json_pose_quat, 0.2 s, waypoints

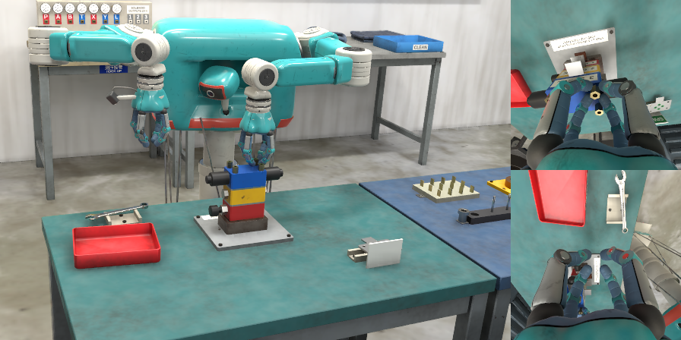R 454 -247 231, -1 -1 -100, -82 57 0, 22, tips 0 -18 123, 18 0 123, 0 17 123, -18 0 123. L 463 9 178, 0 1 -100, -71 71 1, 16, tips 0 15 123, 16 0 123, 0 -15 123, -15 0 123. Base. Camera 1971 -357 707, -92 22 -34, 22 97 5
{"right": {"position": [0.454, -0.247, 0.231], "rotation": [0.004, 0.462, -0.887, 0.001], "gripper": 0.022, "thumb": [0.000, -0.018, 0.123], "index": [0.018, 0.000, 0.123], "middle": [0.000, 0.017, 0.123], "ring": [-0.018, 0.000, 0.123]}, "left": {"position": [0.463, 0.009, 0.178], "rotation": [0.001, -0.383, 0.924, 0.004], "gripper": 0.016, "thumb": [0.000, 0.015, 0.123], "index": [0.016, 0.000, 0.123], "middle": [0.000, -0.015, 0.123], "ring": [-0.015, 0.000, 0.123]}, "base": [0.000, 0.000, 0.000]}

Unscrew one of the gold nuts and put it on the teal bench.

{"right": {"thumb": [0.000, -0.018, 0.124], "middle": [0.000, 0.018, 0.123]}, "left": {"position": [0.463, 0.010, 0.178], "rotation": [0.001, -0.243, 0.970, 0.004], "gripper": 0.009, "thumb": [0.000, 0.010, 0.123], "index": [0.012, 0.000, 0.123], "middle": [0.000, -0.010, 0.123], "ring": [-0.010, 0.000, 0.123]}}
